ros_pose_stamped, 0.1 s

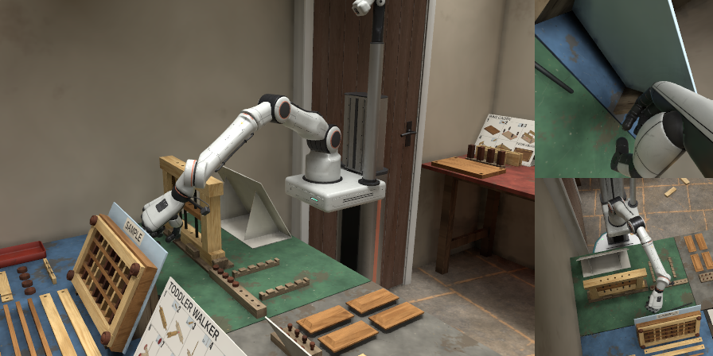R 819 93 902, -18 -43 -89, 98 -10 -15, 5, tips 25 47 155, 25 86 157, 9 62 106, -14 57 94, -30 55 84. Base. Camera 1351 1583 1595, -52 -81 -29, -84 54 0
pose: {position: {x: 0.8191, y: 0.0928, z: 0.9023}, orientation: {x: 0.710, y: 0.663, z: -0.217, w: 0.100}}
gripper: {position: 0.0053}
thumb: {thumb_x: 0.0246, thumb_y: 0.0473, thumb_z: 0.1548}
index: {index_x: 0.0252, index_y: 0.0857, index_z: 0.1567}
middle: {middle_x: 0.0090, middle_y: 0.0621, middle_z: 0.1055}
ring: {ring_x: -0.0139, ring_y: 0.0573, ring_z: 0.0938}
little: {little_x: -0.0300, little_y: 0.0549, little_z: 0.0844}
base: {forward: 0.0000, left: 0.0000, turn_left: 0.000}

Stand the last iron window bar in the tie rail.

pose: {position: {x: 0.8371, y: 0.1292, z: 0.8673}, orientation: {x: 0.696, y: 0.697, z: -0.156, w: 0.081}}
gripper: {position: 0.0055}
thumb: {thumb_x: 0.0246, thumb_y: 0.0467, thumb_z: 0.1550}
index: {index_x: 0.0256, index_y: 0.0861, index_z: 0.1565}
middle: {middle_x: 0.0089, middle_y: 0.0621, middle_z: 0.1056}
ring: {ring_x: -0.0140, ring_y: 0.0573, ring_z: 0.0940}
little: {little_x: -0.0296, little_y: 0.0550, little_z: 0.0844}
base: {forward: 0.0001, left: 0.0000, turn_left: 0.000}
